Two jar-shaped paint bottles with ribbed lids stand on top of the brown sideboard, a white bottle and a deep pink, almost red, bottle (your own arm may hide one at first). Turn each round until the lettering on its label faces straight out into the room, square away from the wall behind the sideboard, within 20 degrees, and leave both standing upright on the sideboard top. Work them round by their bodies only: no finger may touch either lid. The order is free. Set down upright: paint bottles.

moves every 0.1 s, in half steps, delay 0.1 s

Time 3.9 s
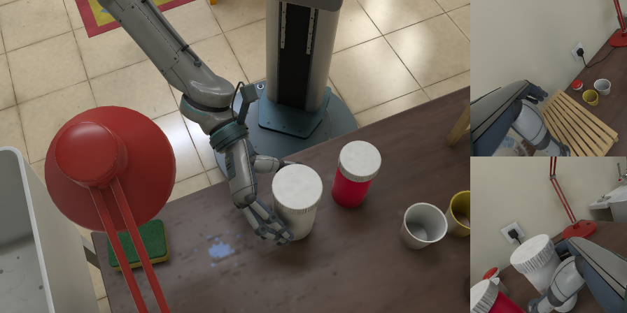C562 R514676320586542471467500405093t515493622i521601620m504602623r487603620l472600599e432619417 L606620347500600500487500599093t515510622i521397619m504395623r487394619l472398598e633643411

hold
Rt500502500i500499500m500499500r500499500l500499500
Rt500513500i500489503m500488500r500488500l501491504
Ri500490502l500493504
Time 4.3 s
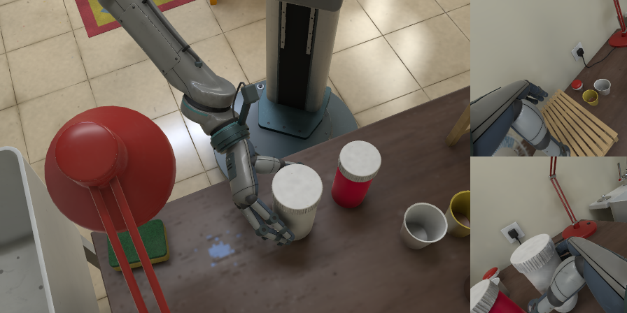C562 R514676320586542471467500405093t515493622i521601620m504602623r488603620l472600599e432619417 L606620347500600500487500599093t515510622i521397619m504395623r487394619l472398598e633643411

Rt500512500m500488500r500489500
Rt500510500i500490501m500489500r500490500l500495502
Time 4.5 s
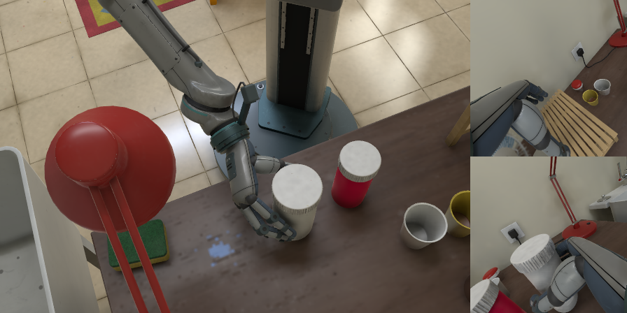C562 R514676320586542470467500405076t515502622i521594622m504594623r488594620l472594602e432619417 L606620347500600500487500599093t515510622i521397619m504395623r487394619l472398598e633643411

Rt500502500i500498500m500499500r500495500l500495502
Rt501510500i500494501m500498500r500496500l501494502
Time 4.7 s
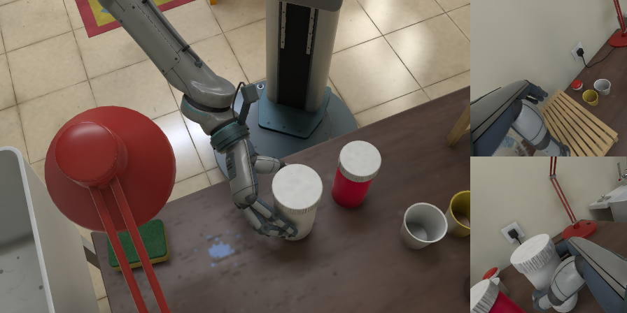C562 R514676320586542471467500405067t515508622i521590623m504588623r488589620l472592603e432619417 L606620347500600500487500599093t515510622i521397619m504395623r487394619l472398598e633643411

Rt501519498i500492501m500497499
Rt501523497i499488501m500494499
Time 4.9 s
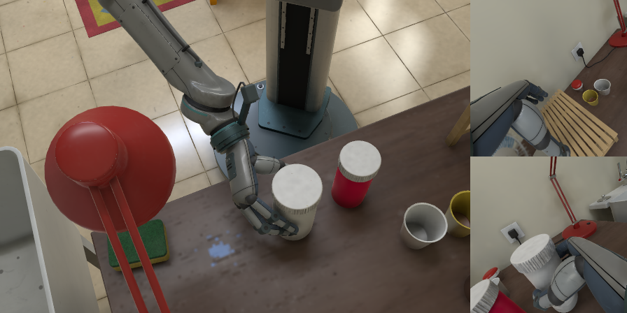C562 R514676320586542471467500405065t515508622i521588623m504588623r488586620l472588605e432619417 L606620347500600500487500599093t515510622i521397619m504395623r487394619l472398598e633643411

R500498500500498500500t501521497
R499494498500494500500t501523496i499485501m500492500r500495500l500497501
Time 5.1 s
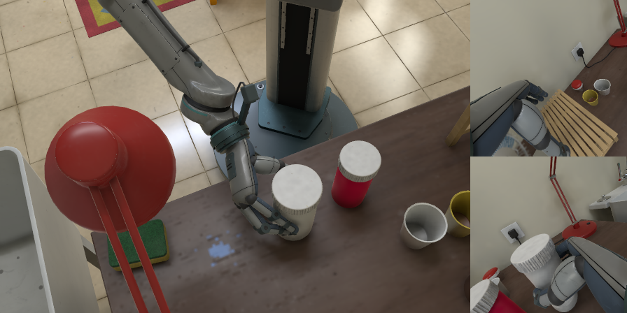C562 R514676320586542470467500405062t515511622i521588623m504587623r488586620l473586605e432619417 L606620347500600500487500599093t515510622i521397619m504395623r487394619l472398598e633643411

R500492494500486500500r500497500
R499492490500478500500
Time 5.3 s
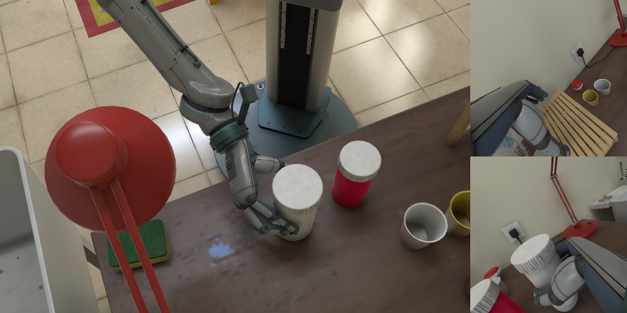C562 R514675320586542472469500405061t514511622i521587623m504586623r487585620l473586605e431620417 L606620347500600500487500599093t515510622i521397619m504395623r487394619l472398598e633643411

R498494484500472500500
R497496476500470500500t503526495i500489500m500496499r500498500
